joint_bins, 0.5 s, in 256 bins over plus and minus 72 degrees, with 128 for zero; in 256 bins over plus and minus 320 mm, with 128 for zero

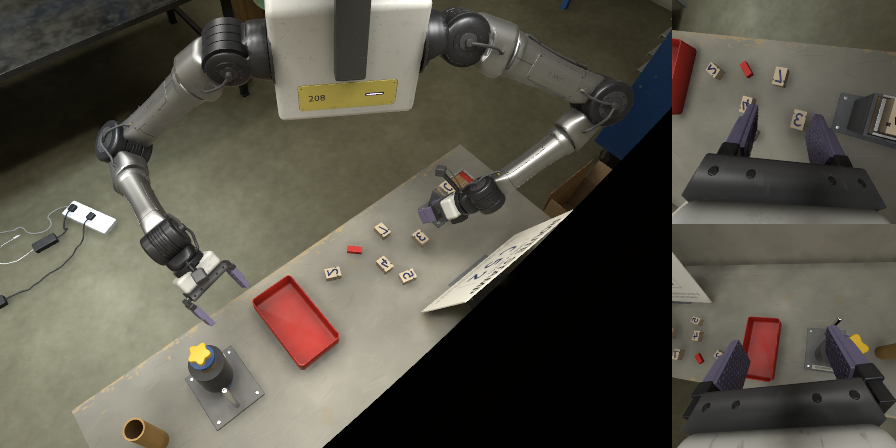R joints -7 51 -5 122 -112 53 -23, 433 -297 318, 53 56 -64, 72 -69 0, 94. L joints 26 70 -90 123 -97 36 -114, 162 231 162, -28 -60 -75, -58 73 -36, 60. Torso joints 551. Base. Camera 844 -114 1251, -52 6 -85, 11 99 0

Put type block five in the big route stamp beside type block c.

128 128 128 128 128 128 128 255 112 127 133 124 144 80 151 162 128 128 128 128
